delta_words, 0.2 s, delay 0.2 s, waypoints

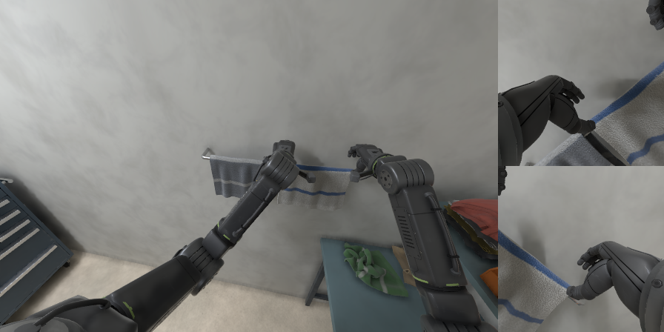R 330 320 479, 6 81 58, 9 -58 81, 43, tips 13 11 104, 18 67 105, 3 67 105, -11 68 103, -23 69 92. L 129 324 513, 16 78 60, -20 62 -76, 44, tips 13 -11 104, 18 -68 105, 3 -68 105, -10 -68 102, -23 -70 92. Base. Head 20 34. Camera 1628, 0 57 82, 100 0 0

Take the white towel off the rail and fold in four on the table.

R right 4 down 9 away 8 tipnear 4 cw 1 close 1t500500500i500500500m500500500r500499500l500500500 L left 2 down 9 away 6 tipnear 1 ccw 1 close 1t500500500i500500500m500500500r500500500l500499500 B500500500 E499500
